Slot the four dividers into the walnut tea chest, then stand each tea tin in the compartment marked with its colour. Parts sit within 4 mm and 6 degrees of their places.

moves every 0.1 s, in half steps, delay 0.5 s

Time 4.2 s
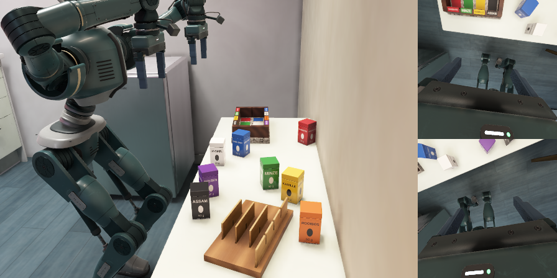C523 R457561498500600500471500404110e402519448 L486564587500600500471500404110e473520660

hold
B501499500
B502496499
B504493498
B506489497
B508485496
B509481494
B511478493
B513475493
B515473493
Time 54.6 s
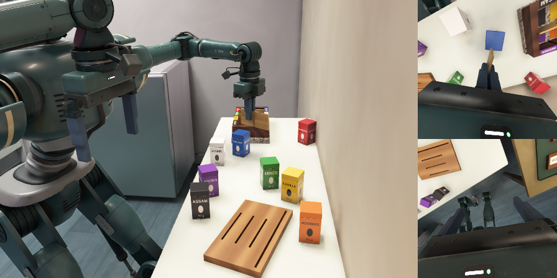C523 R454561389500600500455500411110e392518349 L528605540500600499564500577003e468553589

L505516602500464500500e481510507
L503520571502476500500e488510503
L502520541502486500500
L504512516
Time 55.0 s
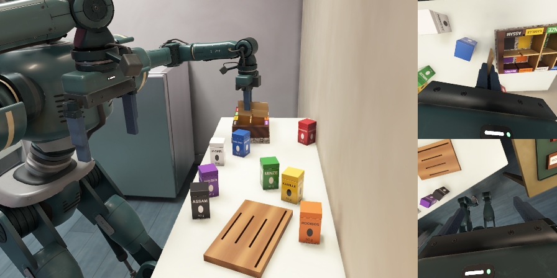C523 R454561389500600500455500411110e392518349 L529605568501600499534500594003e458559593

hold
hold
hold
hold
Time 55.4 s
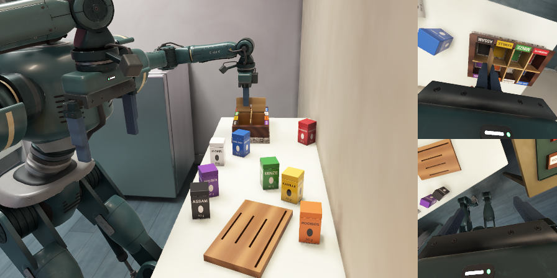C523 R454561389500600500455500411110e392518349 L530609584501600499515500599003e455561594

L500500500
L500506500
L498516500
L498526500
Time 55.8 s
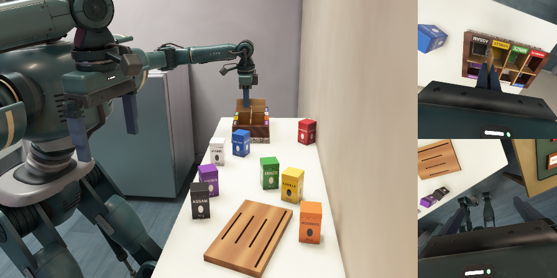C523 R454561389500600500455500411110e392518349 L530610585501600500514500599003e455561594

L500530500
L500528500
L500522500
L500518500
L500516500
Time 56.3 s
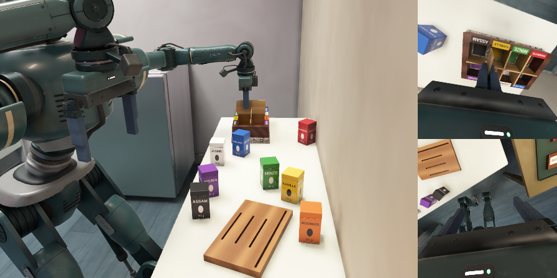C523 R454561389500600500455500411110e392518349 L530613585501600500515500599003e455561594

L500512500502498500500
hold
L500502500
hold
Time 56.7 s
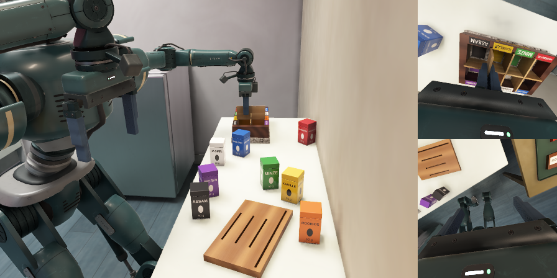C523 R454561389500600500455500411110e392518349 L530618585501600500515500599003e455561594

hold
L500512502
L500526502
L500536502
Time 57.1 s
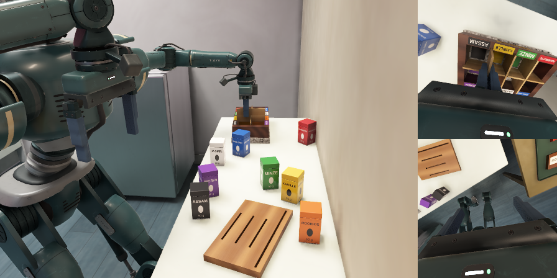C523 R454561389500600500455500411110e392518349 L530620584501600500514500599003e455561594

L500538502
L499536502
L499530502
L500518502
hold
